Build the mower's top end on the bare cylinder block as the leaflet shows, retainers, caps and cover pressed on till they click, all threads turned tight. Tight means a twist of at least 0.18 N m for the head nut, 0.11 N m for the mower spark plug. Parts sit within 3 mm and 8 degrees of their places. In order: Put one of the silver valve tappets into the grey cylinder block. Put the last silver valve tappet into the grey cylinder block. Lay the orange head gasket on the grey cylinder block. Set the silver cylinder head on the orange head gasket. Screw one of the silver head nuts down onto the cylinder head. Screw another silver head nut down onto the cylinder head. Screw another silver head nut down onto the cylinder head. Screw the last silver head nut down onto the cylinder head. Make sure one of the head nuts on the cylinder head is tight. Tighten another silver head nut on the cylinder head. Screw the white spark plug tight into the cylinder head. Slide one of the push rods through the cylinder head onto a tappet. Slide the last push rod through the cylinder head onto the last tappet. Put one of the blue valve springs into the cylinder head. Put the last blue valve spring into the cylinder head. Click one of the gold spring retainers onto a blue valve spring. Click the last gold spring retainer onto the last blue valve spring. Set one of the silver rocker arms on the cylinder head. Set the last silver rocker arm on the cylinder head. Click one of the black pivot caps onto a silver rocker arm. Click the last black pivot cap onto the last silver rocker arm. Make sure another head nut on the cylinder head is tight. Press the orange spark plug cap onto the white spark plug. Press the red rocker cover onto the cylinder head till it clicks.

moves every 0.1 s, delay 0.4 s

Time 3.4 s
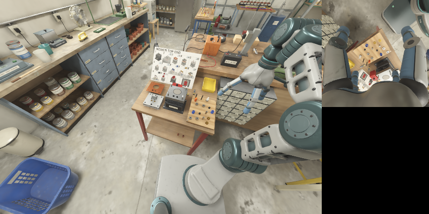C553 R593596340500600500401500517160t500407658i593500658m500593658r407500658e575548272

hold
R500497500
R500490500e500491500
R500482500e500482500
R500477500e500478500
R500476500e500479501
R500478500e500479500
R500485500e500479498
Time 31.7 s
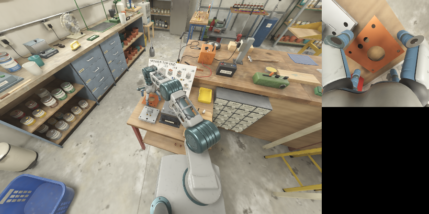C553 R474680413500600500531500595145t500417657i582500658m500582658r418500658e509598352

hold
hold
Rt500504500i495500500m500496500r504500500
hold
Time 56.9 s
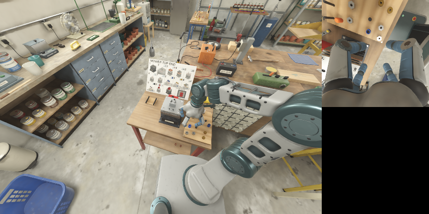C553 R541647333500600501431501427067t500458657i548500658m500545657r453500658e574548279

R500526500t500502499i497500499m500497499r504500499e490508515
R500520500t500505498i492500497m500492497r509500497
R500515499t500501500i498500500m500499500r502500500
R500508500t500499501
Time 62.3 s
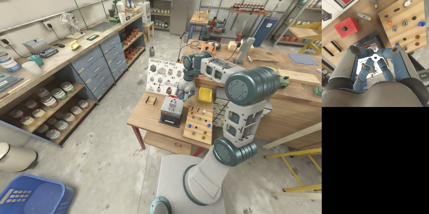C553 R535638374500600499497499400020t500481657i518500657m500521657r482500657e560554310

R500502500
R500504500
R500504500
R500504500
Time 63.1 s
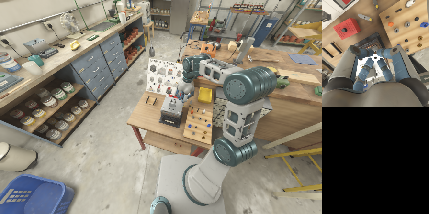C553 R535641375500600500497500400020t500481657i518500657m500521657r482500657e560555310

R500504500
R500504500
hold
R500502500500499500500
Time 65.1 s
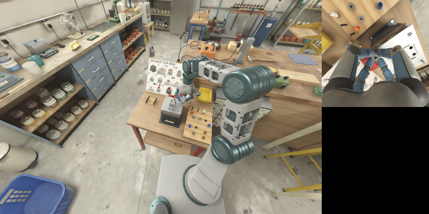C553 R535644375500600500405500530020t500481657i518500657m500520657r482500657e559554311

R499502501500559501500
R499502501500559500500
R499502501500559500500
R500502501500559500500
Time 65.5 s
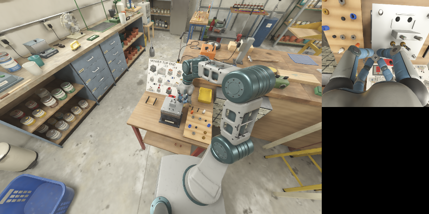C553 R535644374501600500461500592020t500481658i518500657m500520657r482500657e558554311

R500502501500559500500
R500502501500559500500e499500501
R500501501500559500500
R500501501500559500500
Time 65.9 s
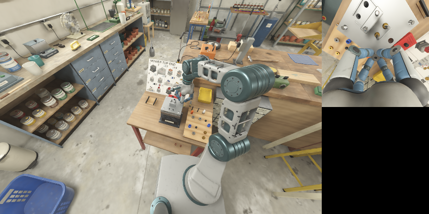C553 R535644375500600500545500589020t500481658i518500657m500520657r482500657e557553311

R500502501500559500500
R500501501501559500500
R500501501500559500500
R500501501500555500500
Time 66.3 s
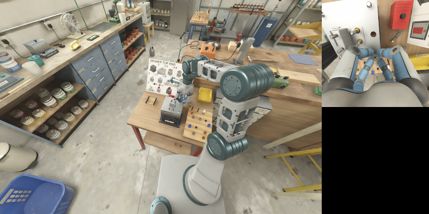C553 R534644375500600500597500524020t500481658i518500657m500520657r482500657e556552311

R500501500500534500500
R500501500500512500500
hold
hold
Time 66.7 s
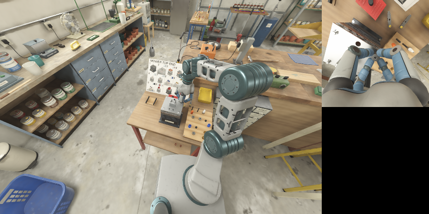C553 R535644375500600500581500441020t500481658i518500657m500520657r482500657e554551311

Rt500509496i487501494m500486494r513501494
Rt500503499i496500498m500495498r504500498
Rt500499500i501500500m500501500r499500500
Rt500497500i503500500m500503500r497500500
Rt500495500i505500500m500505500r495500500
Rt500494500i506500500m500505500r494500500
R500500500500500500500t500496500i504500500m500503500r496500500
Rm500500499e503502501
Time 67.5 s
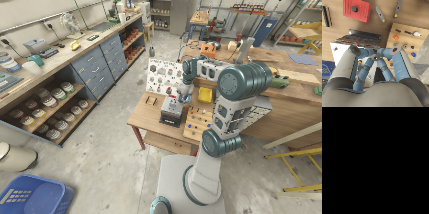C553 R535644375500600500559500419022t500480658i519500657m500522658r481500657e554551311

R500500500500496500500m500499499
R500498500500477500500m500499500
R500496500500457500500
R500495500500447500500
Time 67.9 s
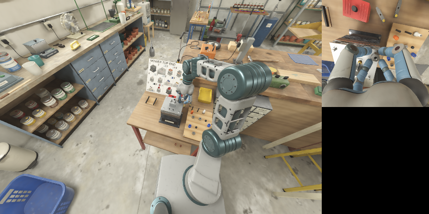C553 R535644375500600500559500419033t500474658i525500657m500526658r475500657e554551311

R501495500500446500500
R500497500500446500500
R500498500500445500500
R500499500500445500500
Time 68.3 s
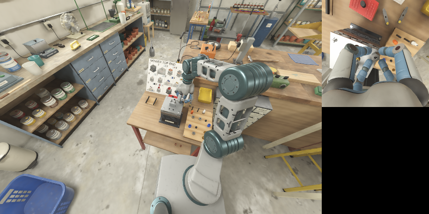C553 R535643375500600500582500443033t500474658i525500657m500526657r475500657e555552311

R500500499500445500500
R500500500500445500500
R500500500500445500500
R500500500500445500500
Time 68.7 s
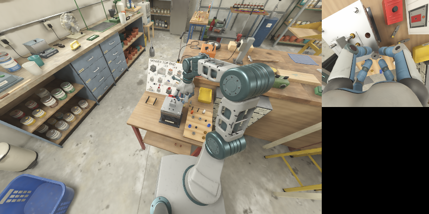C553 R535642375500600500598500520033t500474658i525500657m500525657r475500657e556552310

R500500500500446500500
R500500500500446500500e505504501
R500500500500445500500
R501500500500445500500
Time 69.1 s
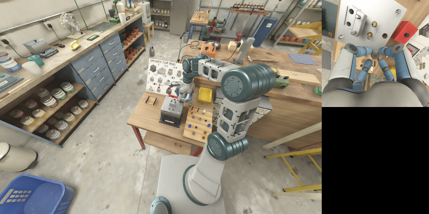C553 R535642375500600500553500585033t500474658i525500657m500525657r475500657e557552310

R500500500500445500500
R499500500500445500500
R500500500500446500500
R500500500500446500500
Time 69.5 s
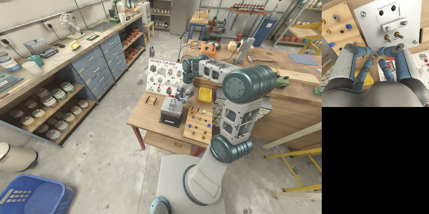C553 R535642375500600500475500597033t500474658i525500657m500525657r475500657e558554310

R500500500500445499500
R500499500500445499500
R500500500500445500500
R500502500500445500500
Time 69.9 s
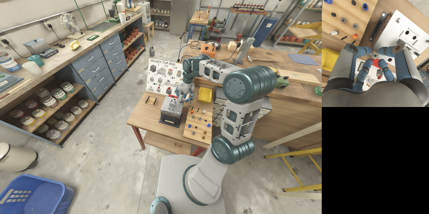C553 R535642375500600500412500548033t500474658i525500657m500525657r475500657e559554311

R500504500500445500500
R500505500500446500500
R500505500500449500500t500506499i496500500m500495500r505500500
R500502500500468500500
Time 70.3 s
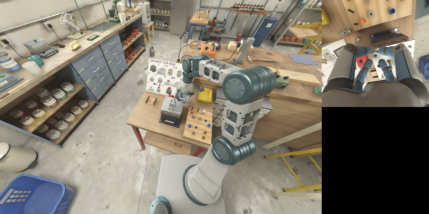C553 R535642375500600500405500469033t500474658i525500657m500525657r475500657e559554311

R500500500500488500500t500505500i496500500m500495500
Rt500504500i496500500m500495500r505500500
Rt500499500i496500500m500500499r505500500
Ri501500500m500500499r505500500
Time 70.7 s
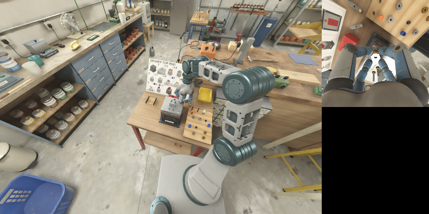C553 R535644375500600500455500411031t500475658i525500657m500525658r476500657e559555311

Rt500503499i497500499m500494498r503500499
Rt500509497i490500495m500487495r510500495
Rt500510496i486500494m500484494r513500493
Rm500485493
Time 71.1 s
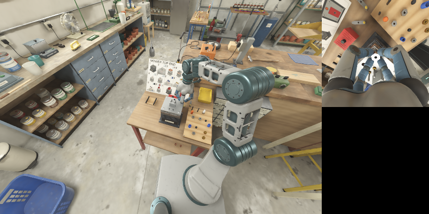C553 R535644375500600500465500406023t500479658i521500658m500522658r481500658e559555311

R501500500500504500500
R501500500500523500500i488500494e502502499
R501500500500543500500
R500500500500553500500t500510496i486500493m500484492r513500493
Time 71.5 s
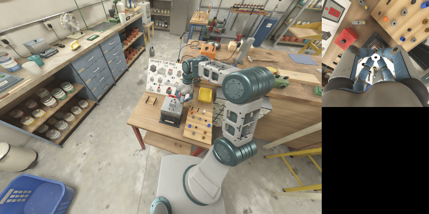C553 R535644375500600500465500406021t500481657i520500657m500520658r483500657e559555311

R500500500500555500500t500511495i485500492m500482491r515500491
R500500499500555500500t500512494i483500491m500480490r517500491
R500500499500555500500
R500500499500555500500
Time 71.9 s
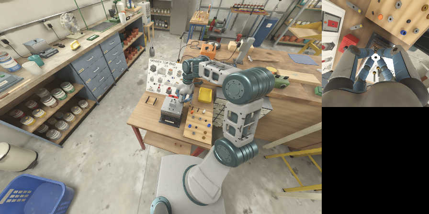C553 R535644375500600500437500422020t500481657i519500657m500520658r483500657e560556311

R500500499500555500500r516500491
R499500500500554500500e500501501
R499500500499554500500
R499500500500555500500
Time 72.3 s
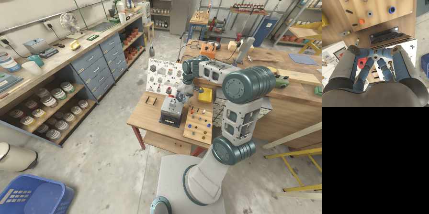C553 R535644375500600500400500493020t500481657i519500657m500520658r483500657e559555311

R499500500500555500500
R499500500500555500500
R499500500500555500500
R499500500500555500500
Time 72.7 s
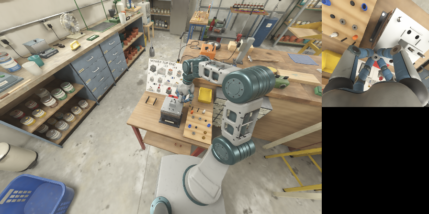C553 R535644375500600500426500567020t500481657i519500657m500520658r483500657e559555311

R499500501500554500500
R499500501500554500500
R499500501500555500500
R499500501500555500500e500500500
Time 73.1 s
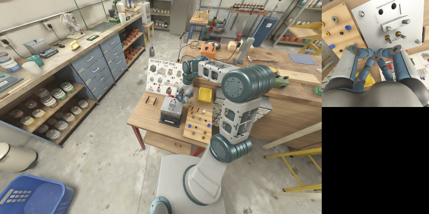C553 R535644374500600500498500600020t500481657i519500657m500520657r483500657e558553311

R499500501501555500500
R499500501501555500500
R500500501500555500500m499480489
R500500501500555500500
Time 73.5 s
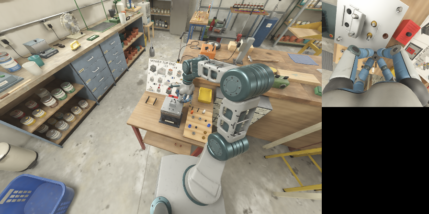C553 R535644374500600499571500570020t500481657i519500657m500520658r483500657e557553311

R500500501500555500500
R500500501500555500500
R500500501500551500500e499499500
R500500501501532500500
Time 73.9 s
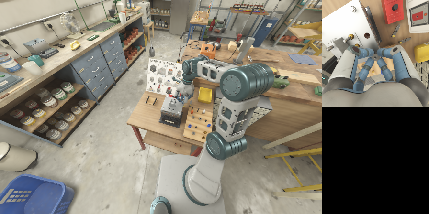C553 R535644374500600500600500496020t500481657i519500657m500520658r483500657e556552311

R500500501501512500500m499479489r515500492
hold
hold
Rt500509496i488500494m499484492r512500494
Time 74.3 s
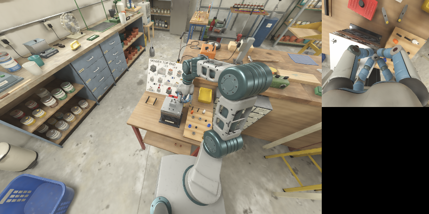C553 R535644374500600499567500426020t500481657i519500657m500520657r483500657e555551311

Rt500503499i496500498m500495498r504500498
Rt500499500i501500500m500501500r499500500
Rt500497500i503500500m500503500r497500500
Rt500495500i504500500m500504500r496500500
hold
Rt500498500i502500500
Rt500499500i501500500r497500500
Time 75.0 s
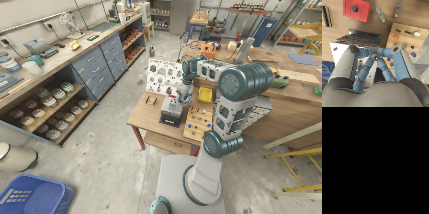C553 R534644375500600500559500419023t500480657i521500657m500522658r481500657e555551311

R501500500499496500500i501500500r497500500
R501498500499478500500t500499500r497500500
R500496500500457500500i501500500
R500494499501447500500
R500494499500446500500
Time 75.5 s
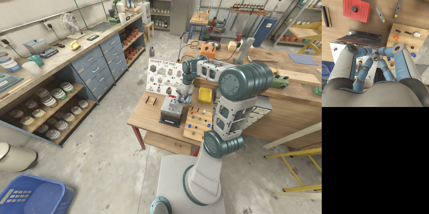C553 R535644375500600500559500419030t500476657i524500657m500525658r478500657e555551311

R500497500500445500500
R500500501500445500500
R500500500500445500500
R500500500500445500500
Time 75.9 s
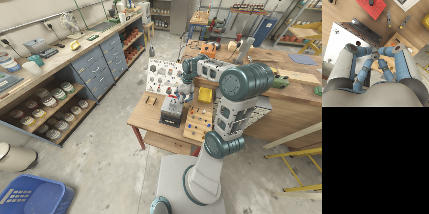C553 R535643375500600500592500460031t500475657i525500657m500525658r475500657e555552310

R500500500500445500500
R500500500500445500500e505504501
R500500500500446500500
R501500500500446500500
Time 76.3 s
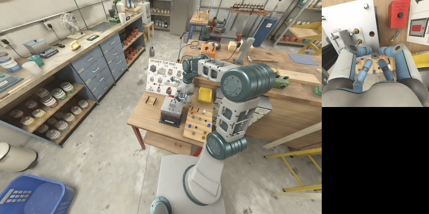C553 R535642375500600500592500539031t500475657i525500657m500525658r475500657e556552310

R500500500500445500500
R499500500500445500500
R500499500500445500500
R500499500500445500500
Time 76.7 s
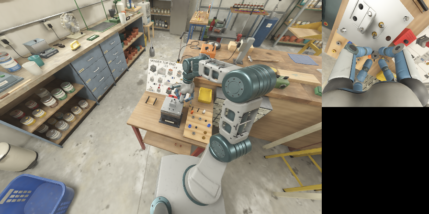C553 R535642375500600500535500594031t500475657i525500657m500525658r475500657e558553310

R500500500500446500500
R500501500500446499500
R500500500500445499500
R500500500500445500500
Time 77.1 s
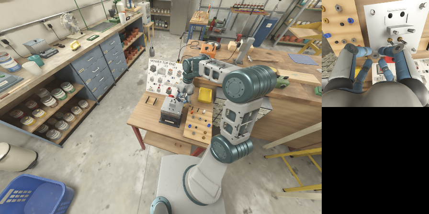C553 R535642375500600500455500590031t500475657i525500657m500525658r475500657e559554310

R501500500500445500500
R500500500500445500500
R499502499500445500500
R500504499500445500500e503505500
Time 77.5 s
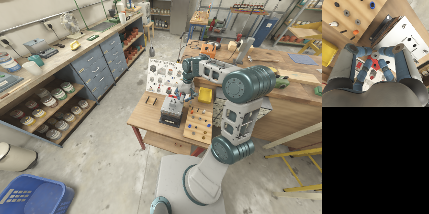C553 R535642375500600500404500529031t500475657i525500657m500525658r475500657e559554311

R501505500500446500500
R500505500500449500500t500504500i496500500m500494499r505500500
R499503501500468500500
R500501500500488500500t500504500i496500500m500494500r505500500
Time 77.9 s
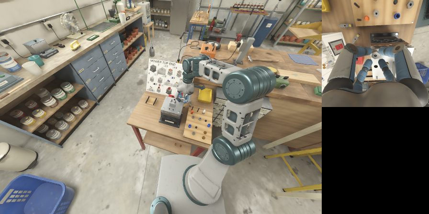C553 R535642375500600500413500450031t500475657i525500657m500525658r475500657e559555311

Rt500505500i496500500m500501500r505500500
Ri496500500m500501500r505500500
Rt500499500i496500500r502500500
Rt500503498i496500498m500492497r504500498
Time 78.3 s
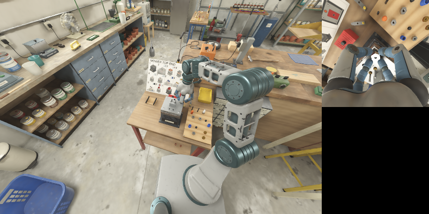C553 R535644375500600499463500407025t500478657i523500657m500522657r478500657e560556311

Rt500508496i489500494m500486494r511500494
Rt500512494i483500491m500481491r518500490
Rt500512494i483500491m500481491r518500490
R500499500501504500500m500482491
R500499500501523500500
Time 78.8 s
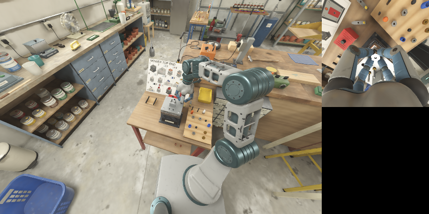C553 R535644375500600500465500406023t500480657i520500658m500522658r481500658e560556311

R500499500500543500500
R500499500500553500500
R500499500500555500500
R500499500500555500500
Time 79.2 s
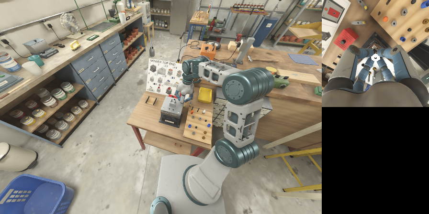C553 R535644375500600500463500407019t500481657i519500657m500520657r482500657e560556311

R500499500500555500500
R500499500500555500500
R500499500500555500500
R499499500500555500500e501501500
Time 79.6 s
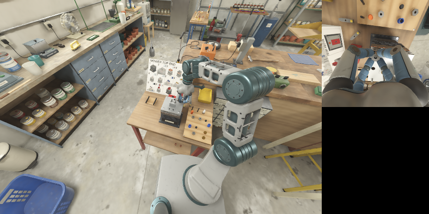C553 R535644375500600500411500454019t500481657i519500657m500520657r482500657e559555311

R499499500500555500500
R499499500500554500500
R499499500500554500500
R499499500500555500500
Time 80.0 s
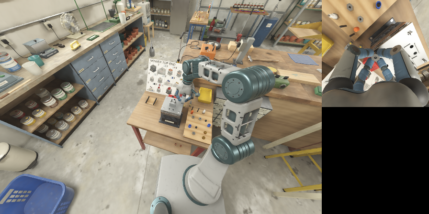C553 R535644375500600500406500533019t500481657i519500657m500520657r482500657e559554311

R500499501500555500500
R500499501500555500500
R500499501500555500500
R500499501500555500500
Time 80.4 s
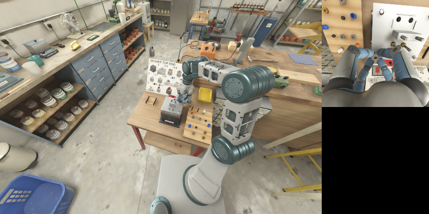C553 R535645374500600500459500591019t500481657i519500657m500519657r482500657e559554311

R499499501501555500500
R500499501501555500500t500510495i483499491r517499491
R500499501500555500500i483499491r517499490e500500500
R500499501500555500500i483499491r517499490
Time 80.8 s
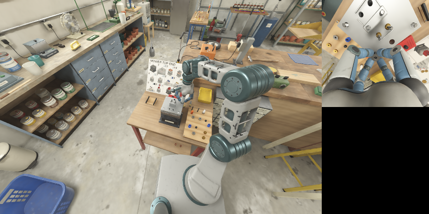C553 R535645374500600500538500593019t500481657i519500657m500519657r482500657e557553312

R500499501500555500500i483499491r518499490
R500499501500555500500i483499491r518499491
R500499501501555500500i483499491r518499491
R500499500501555500500i483499491r518499490
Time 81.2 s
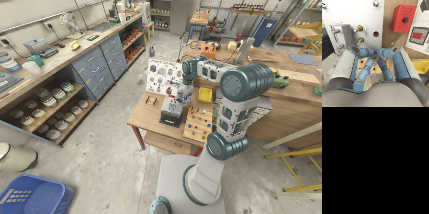C553 R535645374500600500593500536019t500481657i519500657m500520657r482500657e557553311

R500499500500551500500i483498491r518498490
R500499500500532500500i483498491r518498490
R500499500500512500500i483498491r518498490
Rt500508497i486498493m500485493r515498493
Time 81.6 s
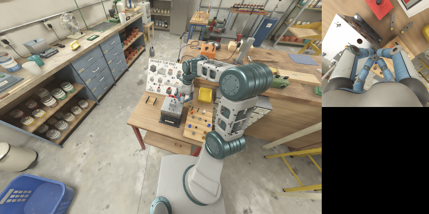C553 R535645375500600500590500457019t500481656i519500657m500520657r482500657e555552311

Rt500506497i488498494m500488494r512498494
Ri488498494r512498494
Rt500507497i488498494r513498493
Rt500504499i494499497m500494497r506499497
